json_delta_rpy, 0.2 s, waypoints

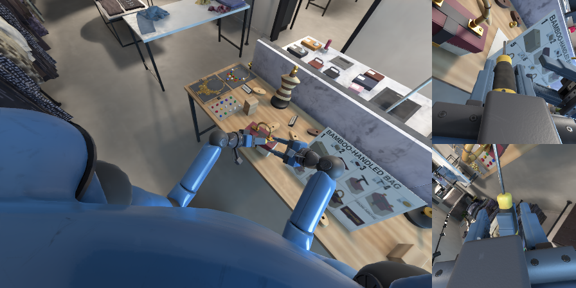R 495 -119 1121, 49 67 -56, -71 -6 -70, 46. L 510 -53 1100, 50 -73 -47, -31 -66 68, 30. Base. Head 18 60. Camera 94 20 1719, 47 15 -87, 31 -95 0

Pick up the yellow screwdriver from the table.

{"right": {"position": {"x": -0.2, "y": 0.1, "z": -0.5}}, "left": {"position": {"x": -0.2, "y": 0.9, "z": 0.7}, "rotation": {"roll": -0.1, "pitch": -0.1, "yaw": 0.0}, "grip": 0.00}, "base": {"forward": 0.0, "left": -0.1, "turn_left": 0.0}, "head": {"pan": -0.1, "tilt": 0.0}}
